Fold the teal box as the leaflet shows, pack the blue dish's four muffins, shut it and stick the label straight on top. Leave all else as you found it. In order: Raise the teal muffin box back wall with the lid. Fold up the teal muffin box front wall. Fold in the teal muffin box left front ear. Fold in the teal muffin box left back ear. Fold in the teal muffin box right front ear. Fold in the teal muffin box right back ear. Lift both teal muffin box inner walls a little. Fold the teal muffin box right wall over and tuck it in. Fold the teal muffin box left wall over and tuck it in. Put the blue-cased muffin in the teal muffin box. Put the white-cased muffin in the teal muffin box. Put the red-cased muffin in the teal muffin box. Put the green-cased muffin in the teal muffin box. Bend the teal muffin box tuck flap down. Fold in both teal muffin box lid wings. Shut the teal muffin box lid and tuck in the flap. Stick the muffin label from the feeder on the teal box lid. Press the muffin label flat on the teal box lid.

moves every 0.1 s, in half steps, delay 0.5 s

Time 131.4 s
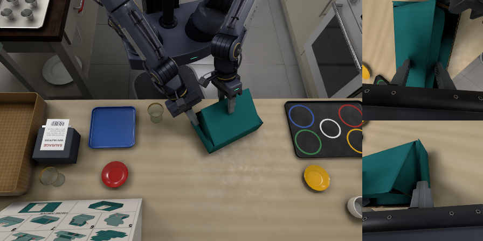C566 R527703335549577459416530455000e455605396 L553694347519592465457540581047e573606431

L495506512527500514511
L493508516530500515500
L491510517531500517506
L489514520531500517500
L491514517528500516500
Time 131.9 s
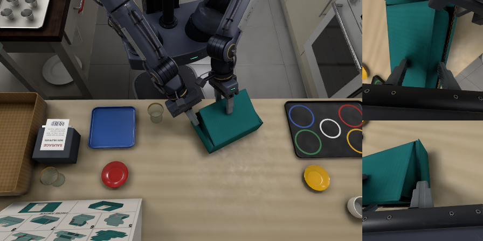C566 R527703335549577459416530455000e455605396 L552698349520591464457541580058e572606430

L492514514524500514500
L494514510520500511500
L495514508517500509500
L496514505514500508500
L498510504510500506503
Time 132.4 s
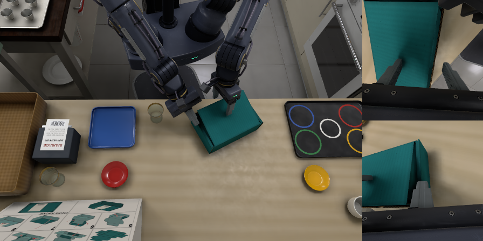C566 R527703335549577460416530455000e455605396 L550700352507599487453514587076e576611425

L499508503506500503500
hold
hold
hold
hold
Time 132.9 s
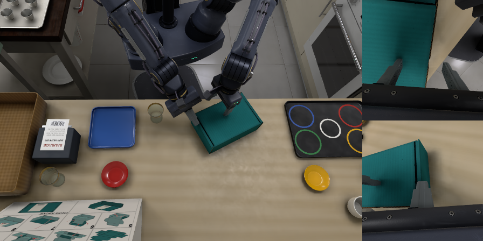C566 R527703335549577460416530455000e455605396 L549703354499600502452497588076e578616419

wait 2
R491500505 L503484505
R481480507503504501530 L508466509501494502460
R454458508501514495500 L517460506500482500460
R433444512501522486500 L528468500499470498460
R415444513500530479500 L539478491499460498500
R408448513499534475500 L546486487501454497460
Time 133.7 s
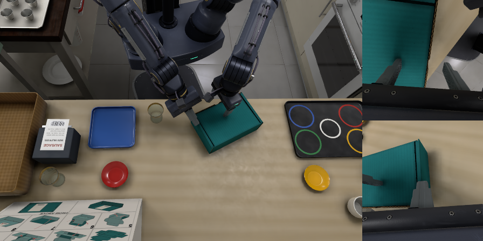C566 R527703335549577460416530455000e455605396 L549704354497600506453494588079e579617418

R419458513498530478500 L541490487501458497473
R429466509501526481500 L535492489499464498500
R440472508501522486500 L530494492499470498500
R448480507500520488500 L525494492499474498500
R458490508500514488500 L520494495499480498500
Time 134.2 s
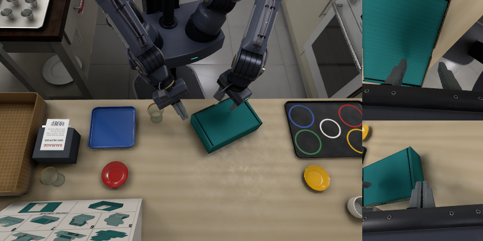C566 R514694336550573453413538467009e443601408 L555697354496600505436494577052e580614422

R464496505501512490500 L517496497500484500500
R464498505499512491500 L516496495500484500500
R464496505499510491500 L516496495499484498500
R466496506498510489500 L514496496499484498500
R451496508497516488500e502498531 L522496494499478498500
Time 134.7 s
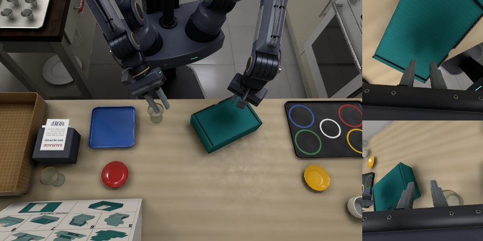C566 R497685338549566443415551486030e431600424 L563695351497600504417495555025e580614422

R430500511500524484500 L532494491499468498500
R408498510500532479500 L541490490499460498500
R399498513499534475500 L544490488499454498500
R391498513499536475500 L547492486499450498500
R390498514499538475500 L549496489499450498500
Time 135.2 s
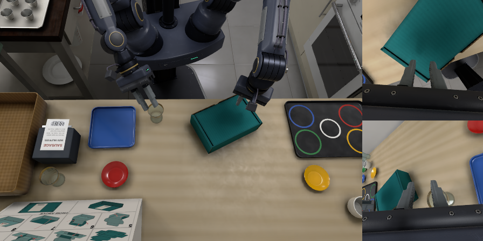C566 R488684339547563438418558496030e430599431 L568694349497600503409496542025e580614422

R393500514499538475500 L550500494499452498500
R391500515499536475500 L552504497498452497500
R390500514499536475500 L550508498498452497500
R390504514501538474500 L547508500499454498500
R393514514501538474500 L539506500499462498500
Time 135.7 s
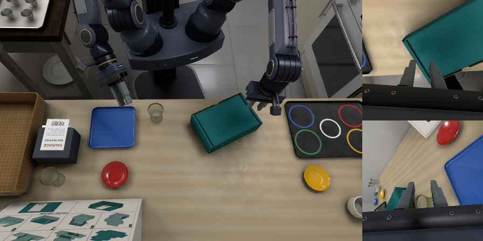C566 R464684342540553425433573516030e432599442 L578692346498600502400498505025e581615421

R396528512501538474500 L523502500499478498500
R400538512499536475500 L510500501499490498500
R403546513500536477500
R412544512501534478500
R436532510500524484500
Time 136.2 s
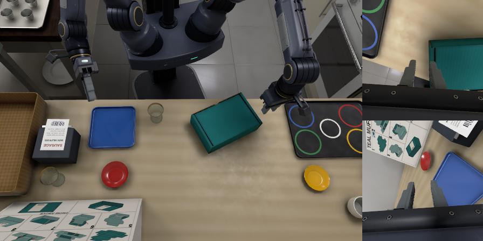C566 R436685345524545414460585534030e436598444 L591693344499600500407499463025e583617420

R462518506498514489500
R484506505500508496500
R497500502
hold
hold
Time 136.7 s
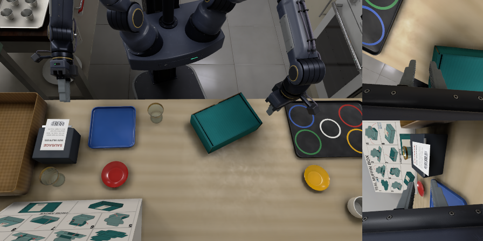C566 R412693348507543410490590542030e431599428 L594694344500600500412500453025e583617420

hold
hold
R503498501
hold
hold
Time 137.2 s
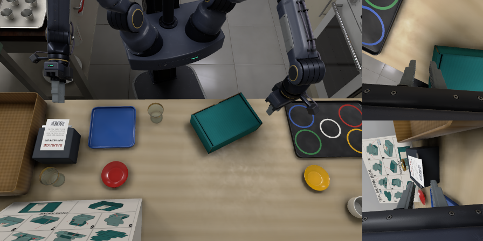C566 R405697349501542409500591542030e429601423 L594694344500600500412500453025e583617420

hold
R499512487
R499524470
R498526457500498500500
R497520455500498500486
R498510457
R500504461
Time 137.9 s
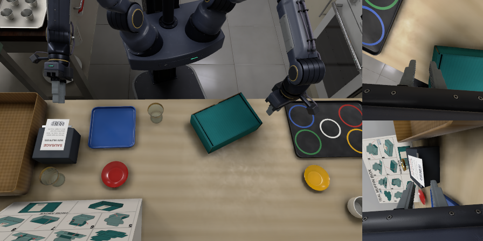C566 R405697349501542409500591542030e429601423 L594694344500600500412500453025e583617420

R502496468
R501494481
R501492490
R501494497
R501496502
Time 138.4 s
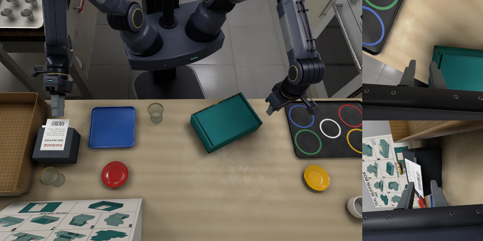C566 R405702337502543410499590543030e426605412 L594694344500600500412500453025e583617420

hold
hold
R499498503498500501484
hold
hold
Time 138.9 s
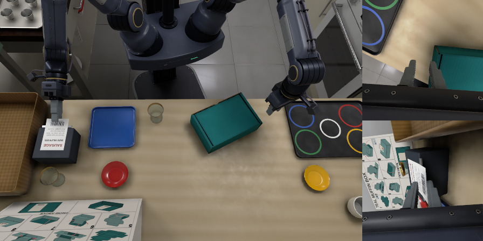C566 R405701333502543410499590543016e426605410 L594694344500600500412500453025e583617420

hold
hold
hold
R501504506
R502498511
R502486515
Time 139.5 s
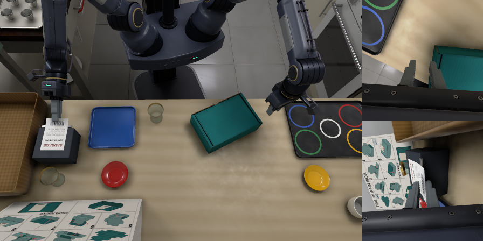C566 R405701333502542409499591542011e426605410 L594694344500600500412500453025e583617420

R501466525
R500446528
R501434530
R500434528 L501500502
R499450522
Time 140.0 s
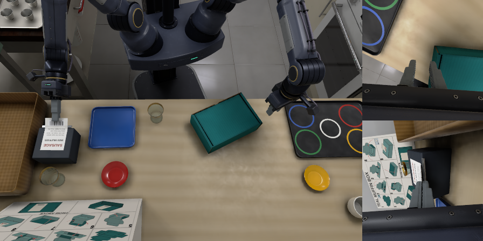C566 R405700333502541409499591541000e426605411 L594694344500600500412500453025e583617420

R500472512
R500490504
R501496502
hold
hold
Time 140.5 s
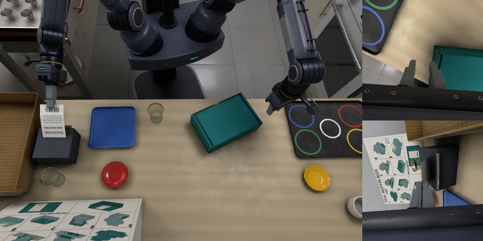C566 R405686340501542409499591542000e431599429 L594694344500600500412500453025e583617420

R537480504500496500500
R575464505500492500500
R609458508500490500500
R622468507500490500500
R631480506500488500500
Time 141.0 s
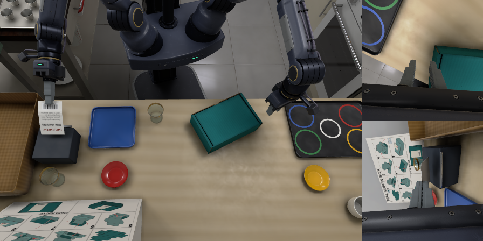C566 R405684341502542409499591542000e433598433 L594694344500600500412500453025e583617420

R634492507500486500500
R631498506500486500500
R627500507500488500500
R606500507499490498500
R587500507499492498500
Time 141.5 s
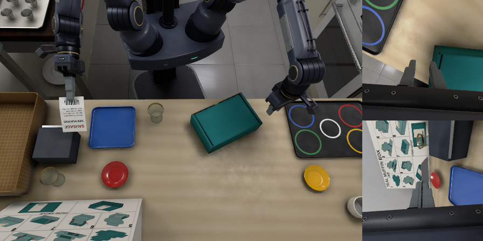C566 R428677341508542410496591542000e436598448 L594694344500600500412500453025e583617420

R574498503499492498500
R574496503499492498500
R576494504499492498500
R578496503500492500500
R582498505500492500500
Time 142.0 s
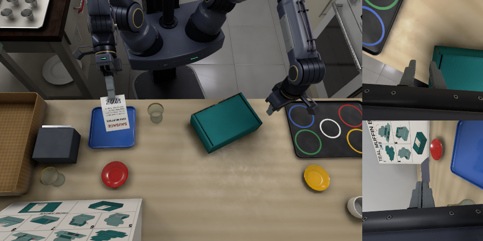C566 R457677343516543411492591542000e441598451 L594694344500600500412500453025e583617420

R596498506500490500500
R618498507499488498500
R634500507500486500500
R611500507500488500500e598530524
R561498506
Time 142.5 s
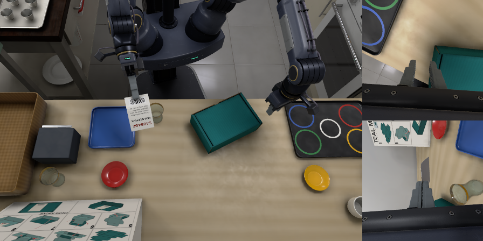C566 R478676343522542412489591541000e455596449 L594694344500600500412500453025e583617420

hold
R499496503
hold
hold
hold
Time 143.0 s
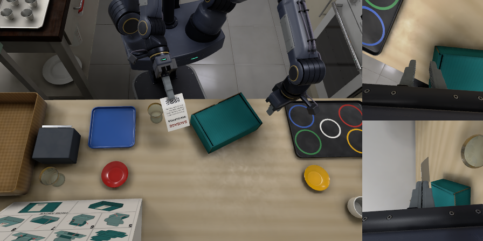C566 R506677344529542414486591540000e484601454 L595694344500600500412500453025e583617420

hold
R497498502
hold
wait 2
R527504498501490497500e508498482
R557508494502480496500e520500467
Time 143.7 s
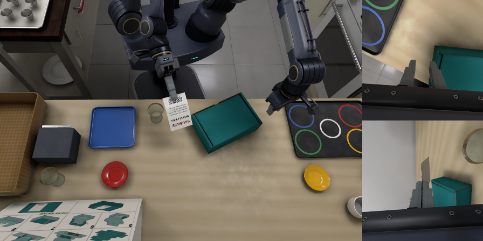C566 R506677344530542415486591540000e485601454 L594694344500600500412500453025e583617420

R578512491501474495500e533504457
R588514492501472495500e546512459
R594516498502476496500e571530484
R592516506e592552518
R590516515499500503500e594568549
R586516519496508505500e575568560
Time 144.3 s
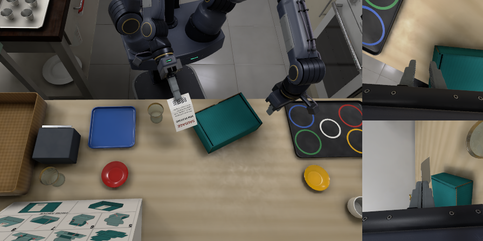C566 R512677344536542417484591539000e487601451 L594694344500600500412500453025e583617420

R567512516496510505500
R544508511499508503500
R523504507
R506500503500502500500
hold
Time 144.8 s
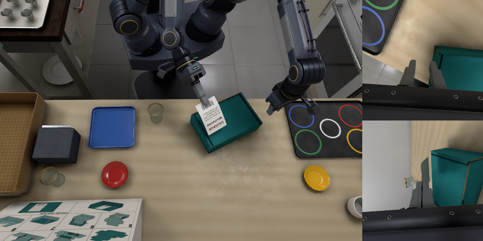C566 R533681343549542424481590538000e505611452 L594694344500600500412500453025e583617420

hold
R497518502 L467500487
R496538505500502500500 L435502473
R494550506 L409502460503502501500
R495548508 L405502456
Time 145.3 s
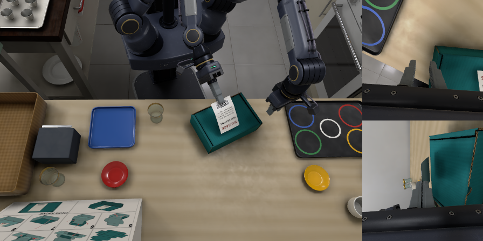C566 R546684346543543420480590538000e512619459 L595694344500600500412500453025e583617420

R495546508 L396504454
R494540506 L397508459
R496530505 L405518468
R498520504e520534507 L416528475498502501500
Re513522506 L443534485
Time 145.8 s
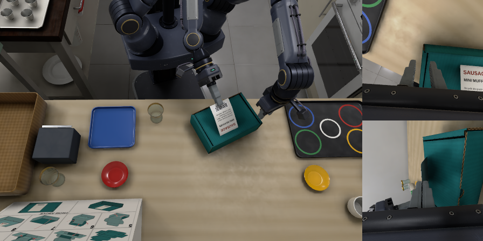C566 R546690346542543420480590538000e518625461 L584695339500600500412500453025e578619416

L471532494
L488524500
L496516500
L499508503
R498498501499500498516 L501504502
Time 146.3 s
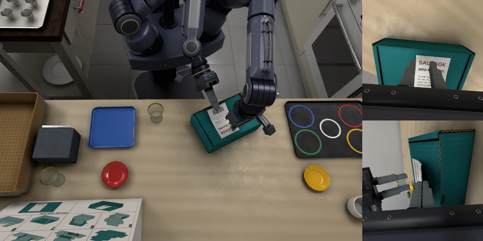C566 R546700347542543420481590538000e526636462 L562698330500600501411500453025e566625406

hold
hold
hold
hold
hold
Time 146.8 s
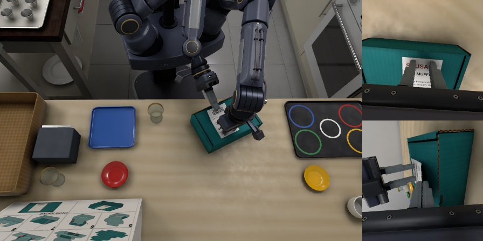C566 R546700347542543420480590538000e526637463 L556704328499600500411500454025e565626404

hold
hold
R491494517502490496500e489480493
R484492532505480492484e482466485
R478492541506470490500e483460471
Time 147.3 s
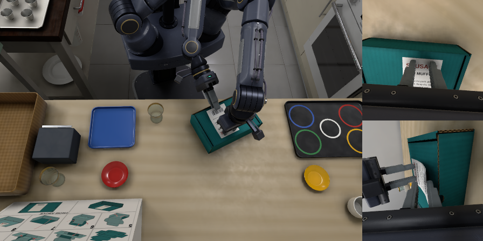C566 R546700347542542420481591538016e527637463 L556704328499600500411500454025e565627404

R477498544506466487500e490464452
R479514540508466486500e499468427
R484528532506470487500e504478407 L499502503
R493542516506478490500e512494402 L496502509
R500546500503488494500e515508415 L491504519
R507534489e514514441 L484504535
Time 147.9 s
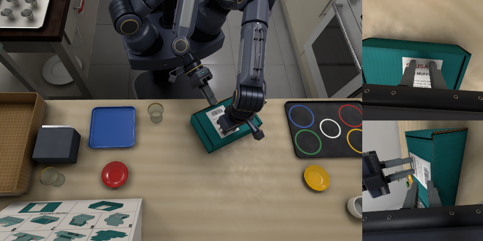C566 R543699354556542429480591538016e524632460 L556704328499600500411500454025e565627404

R508520486e510512466 L476504546e507474524
R507506489 L475504552
L473504553
R502502496 L474504550
L474504550
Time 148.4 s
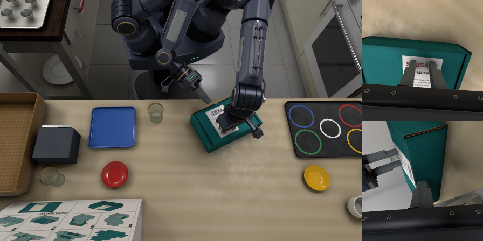C566 R540708358572539443481591538000e525628440 L555704330500600500411500454025e565625405

L474504550
L475504547
L482502532
L490502518
L493502509
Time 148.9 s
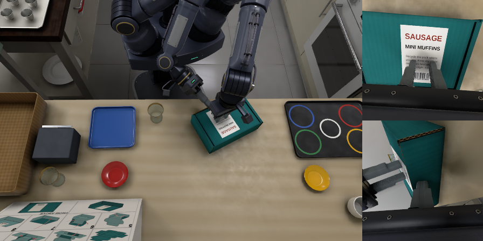C566 R542709356572539443481591538000e527630436 L549705342500600499411500454025e565617413

hold
R500498500
hold
L499498503
R498498501 L499484503
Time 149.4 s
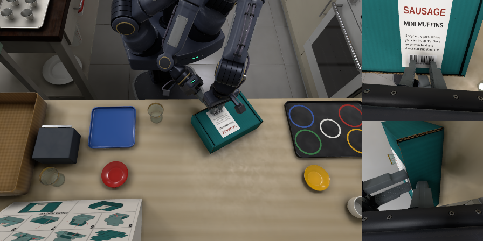C566 R542710356572539443481591538000e527630436 L545705350500600500411500454025e565613418

R498498504 L505466504500500500540
R491496517 L523450512500500500540
R482492529500500500540 L546442524500500500540
R471470529500500500540 L567440535500500500540
R461444521500500500540 L578440542500500500539
R456422507500500500540 L585452545
R449412495500500500540 L590460547
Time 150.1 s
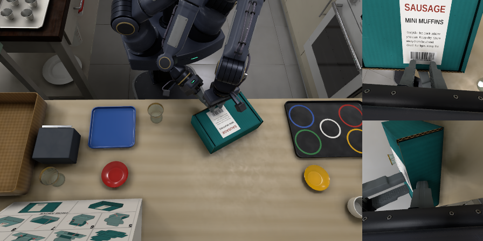C566 R542710356572539443481591538000e527630436 L545702350500600500411500454025e565612419

R439412480500500500540 L596470548
R431424466500500500535 L593478547
R428430456 L593482547
R433440458 L580484541
R450454469 L555488530
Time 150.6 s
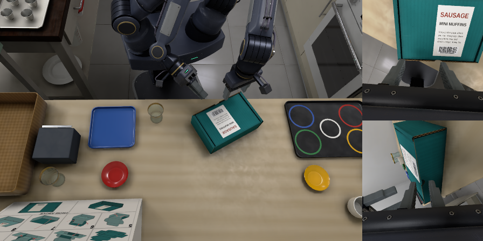C566 R535702361572539443481590538023e518620442 L560689358499600500411499454065e573606433

R469472483 L528494516
R487488494 L509496507
hold
R498498501
hold
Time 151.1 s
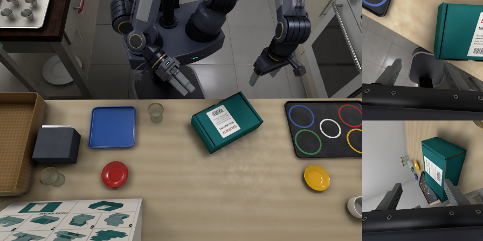C566 R518680352572539443481590538080e496604439 L586682370499600500411499454079e581603446

hold
hold
hold
hold
hold
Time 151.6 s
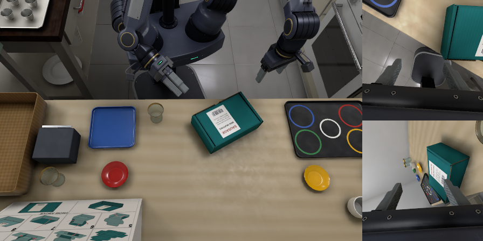C566 R514677350572539443481590538080e492602438 L590681372499600501411500454079e582602448

hold
hold
hold
hold
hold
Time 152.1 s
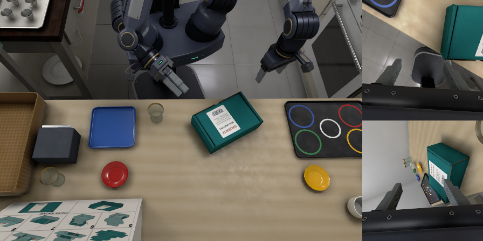C566 R514677350572539443481590538080e492602438 L590681372500600501411500454079e582602447

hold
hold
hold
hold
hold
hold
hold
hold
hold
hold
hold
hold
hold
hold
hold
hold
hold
L497498502
done
